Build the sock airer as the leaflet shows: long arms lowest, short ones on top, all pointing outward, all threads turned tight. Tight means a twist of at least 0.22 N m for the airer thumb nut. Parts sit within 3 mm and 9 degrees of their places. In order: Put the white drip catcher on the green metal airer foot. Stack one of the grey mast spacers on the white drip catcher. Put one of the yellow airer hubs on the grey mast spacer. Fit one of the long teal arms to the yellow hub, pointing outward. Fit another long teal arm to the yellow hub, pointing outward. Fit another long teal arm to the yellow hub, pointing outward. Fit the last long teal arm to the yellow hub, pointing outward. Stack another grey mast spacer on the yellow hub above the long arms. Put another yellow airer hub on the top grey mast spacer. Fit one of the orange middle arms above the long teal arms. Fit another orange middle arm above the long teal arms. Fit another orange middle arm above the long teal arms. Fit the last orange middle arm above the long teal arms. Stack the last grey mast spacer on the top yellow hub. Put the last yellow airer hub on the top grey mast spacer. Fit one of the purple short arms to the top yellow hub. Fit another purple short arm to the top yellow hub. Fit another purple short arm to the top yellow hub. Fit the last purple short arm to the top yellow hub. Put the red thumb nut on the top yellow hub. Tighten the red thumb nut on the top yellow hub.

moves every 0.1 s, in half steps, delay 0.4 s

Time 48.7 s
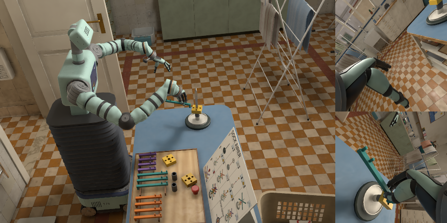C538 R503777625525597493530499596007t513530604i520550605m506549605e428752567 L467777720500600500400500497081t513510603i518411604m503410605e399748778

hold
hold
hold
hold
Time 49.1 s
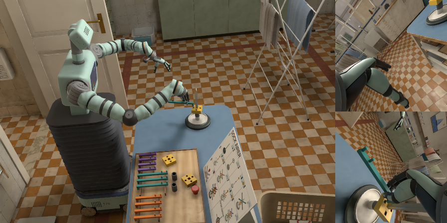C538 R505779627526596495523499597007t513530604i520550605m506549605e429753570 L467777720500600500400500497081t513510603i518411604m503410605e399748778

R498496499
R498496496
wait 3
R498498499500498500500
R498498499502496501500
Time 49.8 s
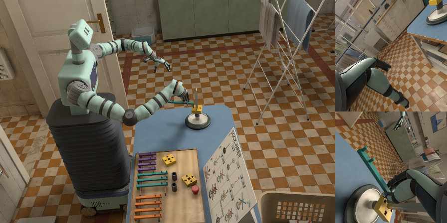C538 R505779627526596495524498597007t513530604i520550605m506549605e429753570 L467777720500600500400500497081t513510603i518411604m503410605e399748778

R498502499
R498506499502498501500
R498508499
R498508499
R496506499
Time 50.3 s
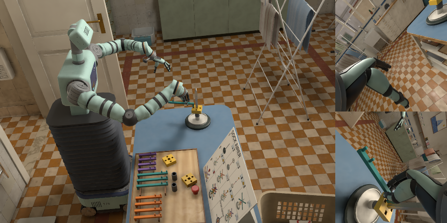C538 R505779627526597496522498598007t513530604i520550605m506549605e429753571 L467777720500600500400500497081t513510603i518411604m503410605e399748778

hold
hold
hold
R498498499
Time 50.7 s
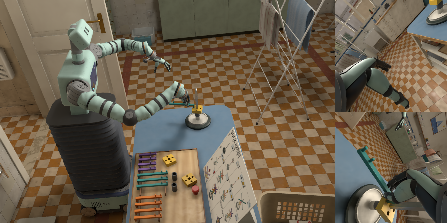C538 R505782627525597497521498598007t513530604i520550605m506549605e429754571 L467777720500600500400500497081t513510603i518411604m503410605e399748778

R498504499501500498500
R498508499
R498508499
R498508499
R498506499
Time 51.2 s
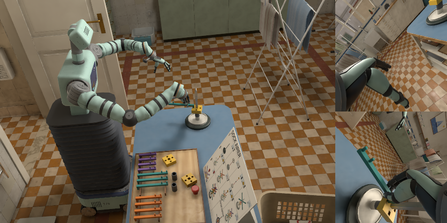C538 R505782626525597497521497598007t513530604i520550605m506549605e429755571 L467777720500600500400500497081t513510603i518411604m503410605e399748778

R496502499503500500500
hold
R498498499500500500500
hold
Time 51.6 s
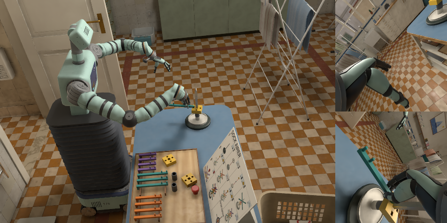C538 R506785626526597497521497598007t513530604i520550605m506549605e428756571 L467777720500600500400500497081t513510603i518411604m503410605e399748778

hold
Rt501511496i499494498m499494497
R498500499t500503499i500498499m500498499
Rt500499500i500501500m500501500
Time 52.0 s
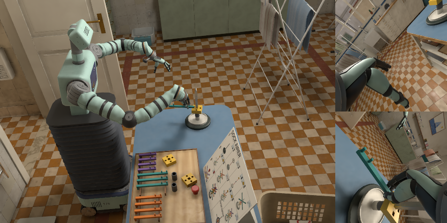C538 R506785626526597498521496598007t513530604i520550606m506549605e428756571 L467777720500600500400500497081t513510603i518411604m503410605e399748778

Rt500499500i500502500m500502500
Rt500498500i500502500m500502500
Rt500498500i500503500m500502500
Rt500495500i500504500m500505500
R496494499t500496500m500504500
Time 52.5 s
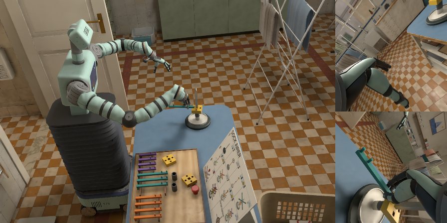C538 R506786626526597498521496598010t513528604i520551606m506550605e428756571 L467777720500600500400500497081t513510603i518411604m503410605e399749778

R496484499
R497476497
R495468493500504500500m499500500
R490466487500510500500
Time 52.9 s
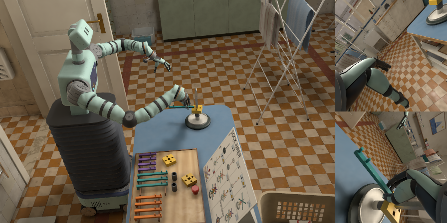C538 R506786626526597498521496598016t513525604i520554606m506554605e428756571 L467777720500600500400500497081t513510603i518411604m503410605e399748778

R478476466502518501500
R466490443500530503500
R454500420502544504500
R447506404503554505500
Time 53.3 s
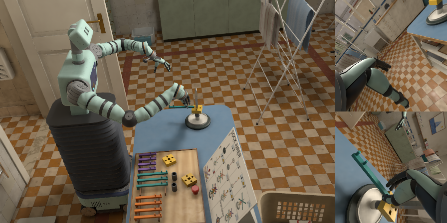C538 R505781625526597497523496597020t513523604i520556606m506556605e428754569 L467777720500600500400500497081t513510603i518411604m503410605e399748778

R445508397502562507500
R445510397502568507500e431496430
R447512401505570507500
R450512404506570505500
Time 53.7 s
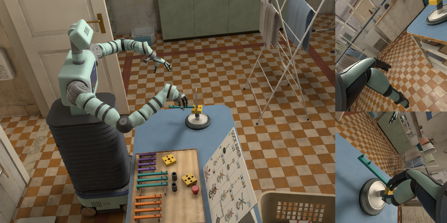C538 R497780611523597492549496587020t513523604i520556606m505556605e417755552 L467777720500600500400500497081t513510603i518411604m503410605e399748778

R453512406505568504500
R455510408505568504500
R455510410505570504500
R455512410506570502500
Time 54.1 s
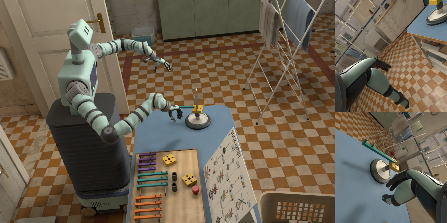C538 R486782589512598486585497552020t513523604i520556606m505556605e402752537 L467777720500600500400500497081t513510603i518411604m503410605e399749778

R456512409506570502500
R456512409504570501500
R455512408506570499500
R454512405506570499500
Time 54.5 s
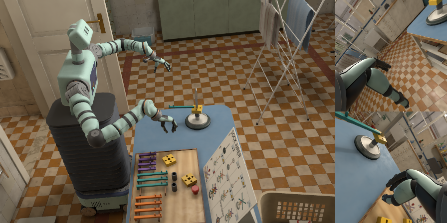C538 R476785569503599486600497503020t513523604i520556606m505556605e390747529 L467777720500600500400500497081t513510603i518411604m503410605e399749777

R453512403504572498500
R453512403504572498500e474484491
R451516399504570498500
R448518394503570497500
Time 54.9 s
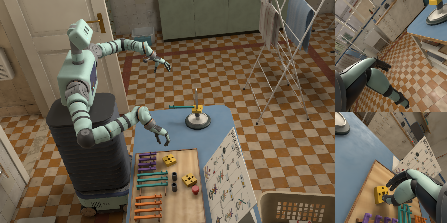C538 R466789549497600492588498452020t513523604i520556606m505556605e381741525 L467777720500600500400500497081t513510603i518411604m503410605e399749777

R444518389501570496500
R447518388501566496500
R454518405501554498500
R464516428500540500500
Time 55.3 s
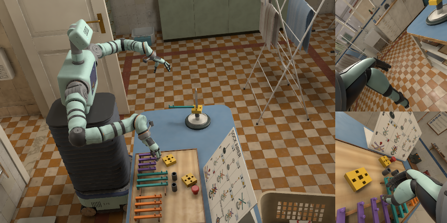C538 R455793525497600498546500411020t513523604i520556606m505556605e375736523 L467777720500600500400500497081t513510603i518411604m503410605e399749777

R476514454498526499500
R485510474498514499500
R491504489
R494500498500502500500
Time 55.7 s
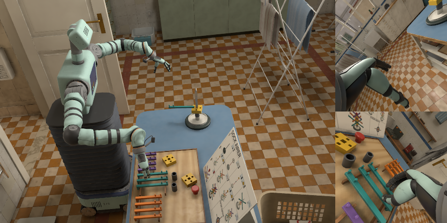C538 R446797507499600500511500401020t513523604i520556606m505556605e372733522 L467777720500600500400500497081t513510603i518411604m503410605e399749777

hold
R499496502
R499498502
R497514500
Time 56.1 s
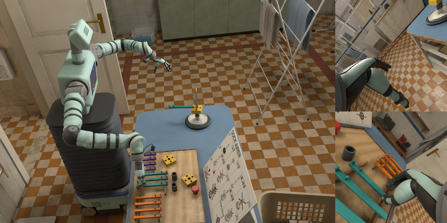C538 R444799501500600500501500400020t513523604i520556606m505556605e371734522 L467777720500600500400500497081t513510603i518411604m503410605e399749777

R497528500t500502500i500496500m500497500
R499524502t500505500i500494500m500495500
R499512502i500494500
R499504502t500504500i500494500m500495500
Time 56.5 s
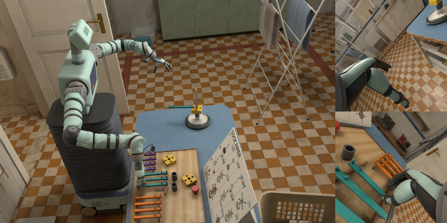C538 R444801501500600500501500400020t513523604i520556606m505556605e371735522 L467777720500600500400500497081t513510603i518411604m503410605e399749777

Rt500504500m500495500
Rt500502499i499497499m500499499
Rt500509497i499495498m500497498
Rt501515494i498493496m500495496
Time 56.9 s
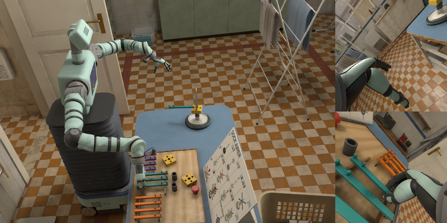C538 R444805501500600500501500400010t513527605i520550606m505550605e372739522 L467777720500600500400500497081t513510603i518411604m503410605e399749777

R497494500t502517494i498492497m500493497
R497486500t502517494i498491497
R497478500t502516494
R497470503m499493497
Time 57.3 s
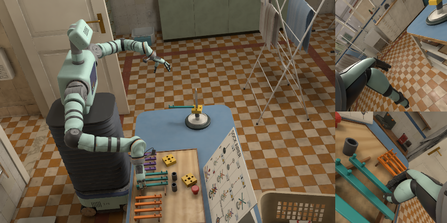C538 R444805501500600500501500400008t513529604i520548605m505549605e372739522 L467777720500600500400500497081t513510603i518411604m503410605e399749777

R499464502
R499470502
R497480500
hold
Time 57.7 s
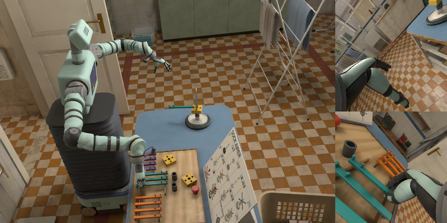C538 R444801501500600500501500400007t513529604i520549606m506549605e371736522 L467777720500600500400500497081t513510603i518411604m503410605e399749777

hold
hold
hold
hold
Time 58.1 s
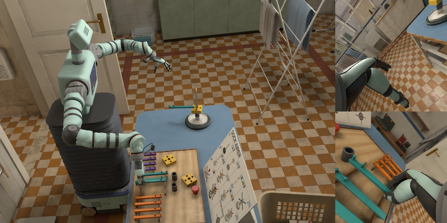C538 R444798501500600500501500400007t513530604i520549606m505549605e371733522 L467777720500600500400500497081t513510603i518411604m503410605e399749777

R497496503
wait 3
R498468512
R500438528
R507424560500490500500
R512420588500480500500
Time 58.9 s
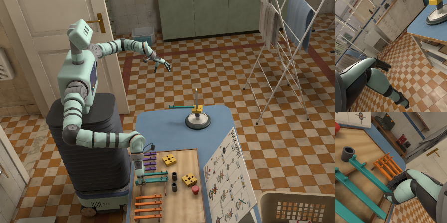C538 R444798501500600500501500400007t513530604i520549606m505549605e371733522 L467777720500600500400500497081t513510603i518411604m503410605e399749777

R517428608500472500500
R520440616500468500500
R522450620501464498500
R525456623501460498500
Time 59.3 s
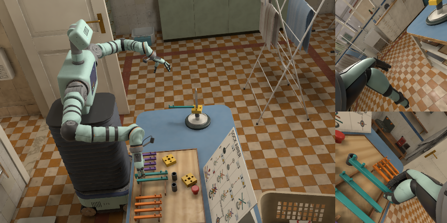C538 R445786511500600500506500400007t513530604i520549606m505549605e372722523 L467777720500600500400500497081t513510603i518411604m503410605e399749777

R530462624501458498500e553550508
R532466623501458498500e570556516
R534470625501456498500e578552526
R537474624501456498500e586546535
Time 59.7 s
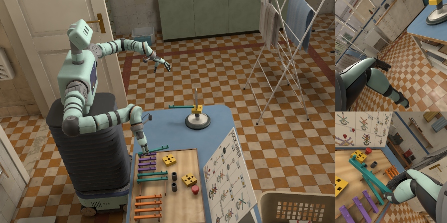C538 R451773539501600499534499406007t513530604i520549606m505549605e377724523 L467777720500600500400500497081t513510603i518411604m503410605e399749777

R540472624501456496500e588538545
R542478624503456497500
R547478622503456497500e586520559
R548482621503458497500e583524566
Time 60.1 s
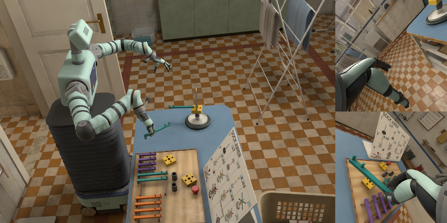C538 R459766565502600499562498422007t513530604i520549606m505549605e394734529 L467777720500600500400500497081t513510603i518411604m503410605e399748777

R553484617503460497500e580536579
R559486617501462498500e575544591
R563490615503466497500
R567494610503470497500
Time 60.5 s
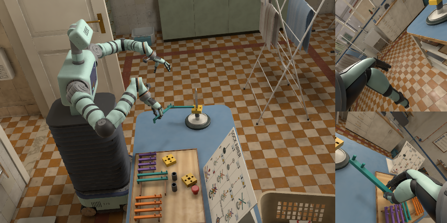C538 R468763589503600500582497442007t513530604i520549606m505549605e412739541 L467777720500600500400500497081t513510603i518411604m503410605e399749777

R575498604503480497500
R583504598503488497500
R590510588t502515495i498490496e536510613
R598518574
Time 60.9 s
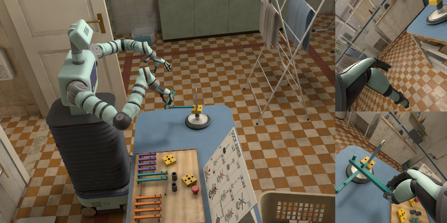C538 R483761617503600502595498468007t513530604i520549606m505550605e427746562 L467777720500600500400500497081t513510603i518411604m503410605e399749777

R603534552
R602546528
R577554502
R547552482
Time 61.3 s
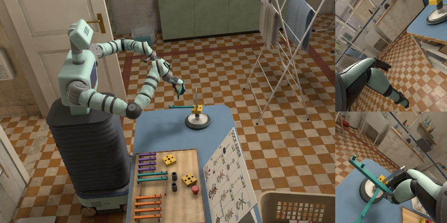C538 R501763634502600503596498473007t513530604i520549606m505549605e436746586 L467777720500600500400500497081t513510603i518411604m503410605e399749778

R521540478
R504524483
R498510490
hold
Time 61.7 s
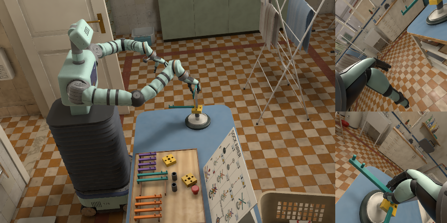C538 R520774639503600503596498473007t513529604i519548605m505549605e437743598 L467777721500600500400500497081t513510603i518411604m503410605e399748778

hold
R497498497
hold
hold
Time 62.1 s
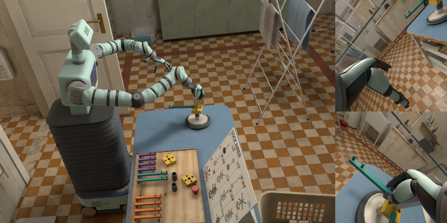C538 R522779637504600503596497473007t513529604i519548605m505549605e437745597 L467777720500600500400500497081t513510603i518411604m503410605e399748778

R497496495
hold
hold
R497498497
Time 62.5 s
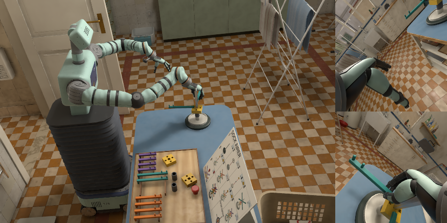C538 R522779637504600503596497473007t513529604i519548605m505549605e437745597 L467777720500600500400500497081t513510603i518411604m503410605e399748778

hold
hold
hold
R498498496502500501500
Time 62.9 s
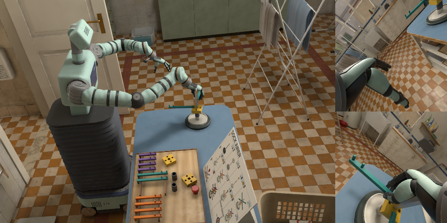C538 R522779636504600503596497473007t513529604i519548605m505549605e437745597 L467777720500600500400500497081t513510603i518411604m503410605e399748778

R498500496
R497504497
R497508497
R497508497
R496506499
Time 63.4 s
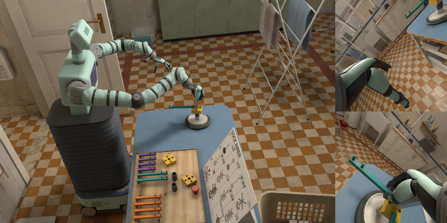C538 R522779636504600504596498473007t513529604i519548605m505549605e437745597 L467777720500600500400500497081t513510603i518411604m503410605e399748778

hold
hold
R497496497
hold
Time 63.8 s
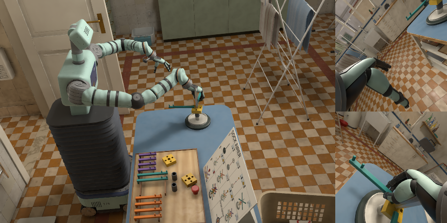C538 R522782636504600504596497473007t513529604i519548605m505549605e437746597 L467777720500600500400500497081t513510603i518411604m503410605e399748778

R497498497502500501500
R497504497
R497508497
R495508496500498500500
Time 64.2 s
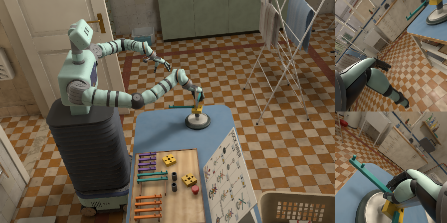C538 R522782636503600504596498473007t513529604i519548605m505549605e437746597 L467777720500600500400500497081t513510603i518411604m503410605e399748778

R495508496
R497506497
R497502497
hold
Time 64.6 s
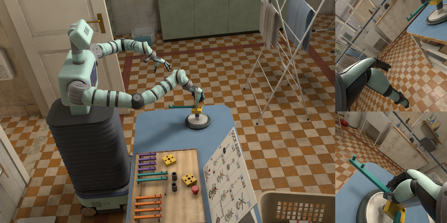C538 R522784636503600504597498474007t513529604i519548605m505549605e436747597 L467777720500600500400500497081t513510603i518411604m503410605e399748778

hold
R497498497t502511496i499493497m500496498
R497500497t500503499i500498499m500499499
Rt500499500i500501500m500501500
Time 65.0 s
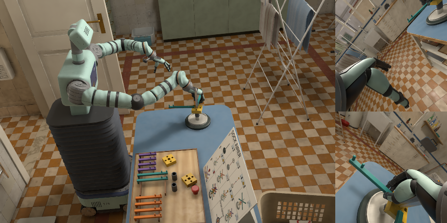C538 R522785636503600504597498474007t513529604i519548605m505549605e436748597 L467777720500600500400500497081t513510603i518411604m503410605e399748778

Rt500499500i500501500m500501500
Rt500498500i500502500m500502500
Rt500498500i500502500m500503500
Rt500496500i500506500m500505500
R497494497i500505500
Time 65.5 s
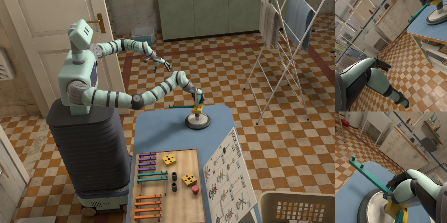C538 R522786636503600504597498474010t513527604i520550606m505550605e436748597 L467777720500600500400500497081t513510603i518411604m503410605e399748778

R496486499
R496476499m500501501
R490466502502498501500
R481462505502494501500
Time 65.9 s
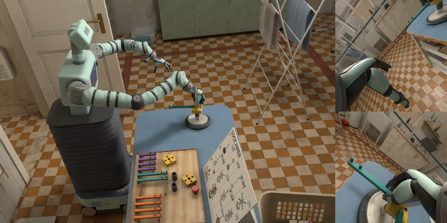C538 R522786636503600504597498474016t513525604i520553606m505554605e436748597 L467777720500600500400500497081t513510603i518411604m503410605e399748778

R462464508500490500500e497502469
R440468507500484500500e493514452
R414470494500474500500e482526431
R398470475499468502500e472528412
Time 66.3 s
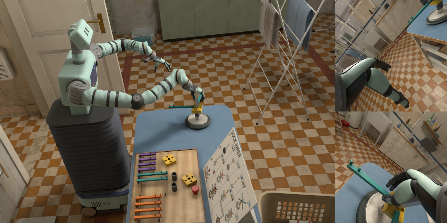C538 R521780636502600505597499475020t513523604i520556605m505556605e436747595 L467777720500600500400500497081t513510603i518411604m503410605e399748778

R390476450499462502500
R393486429499458504500
R403494414499456504500
R412500403499454504500
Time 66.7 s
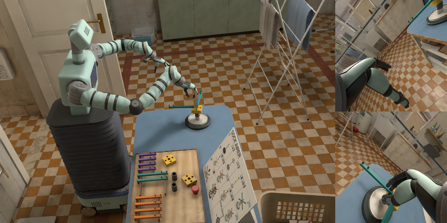C538 R503773636503600504600497494020t513523604i520556605m505555606e433751579 L467777720500600500400500497081t513510603i518411604m503410605e399748778

R420504397497452503500
R426508392497450503500e402504405
R432512388499450502500e398504420
R439516386499448502500e399500434
